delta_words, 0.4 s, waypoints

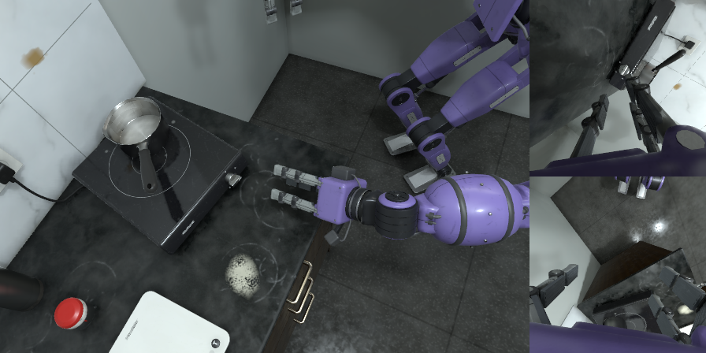R -54 564 724, 0 100 0, 32 0 -95, 128. L -45 750 366, -78 38 49, -59 -70 -41, 36. Camera 841, -11 88 45, 99 13 0

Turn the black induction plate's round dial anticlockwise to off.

R right 0 tipaway 0 L left 29 down 13 away 6 tipnear 11 cw 8 tipleft 11 close 6
